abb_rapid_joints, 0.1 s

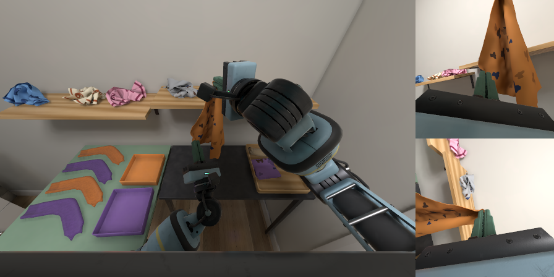R joints 71 15 -44 130 9 -90 -45, 485 -28 545, 93 34 -12, 12 2 99, 2. L joints 25 4 -56 107 -94 -69 49, 450 41 345, 88 23 42, 41 -82 -40, 2. Torso joints 508. Base. Head 0 42. Camera 109 0 680, 74 0 -67, 0 -100 0
T_ROB_R: MoveAbsJ [71.0,14.7,-44.2,129.7,9.1,-89.8,-45.1], vmax, fine, tool0;
T_ROB_R: g_MoveTo 1.9;
T_ROB_L: MoveAbsJ [24.9,3.6,-56.1,106.6,-94.0,-68.6,49.4], vmax, fine, tool0;
T_ROB_L: g_MoveTo 1.9;
Set_torso [508.1];
Set_base [0.0,0.0,0.0];
Set_head [0.0,42.0];

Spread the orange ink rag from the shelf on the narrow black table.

T_ROB_R: MoveAbsJ [68.9,16.7,-43.9,130.3,9.8,-87.4,-45.4], vmax, fine, tool0;
T_ROB_R: g_MoveTo 3.4;
T_ROB_L: MoveAbsJ [23.5,5.1,-54.0,110.8,-86.8,-65.1,39.7], vmax, fine, tool0;
T_ROB_L: g_MoveTo 3.4;
Set_base [0.0,-0.2,0.0];
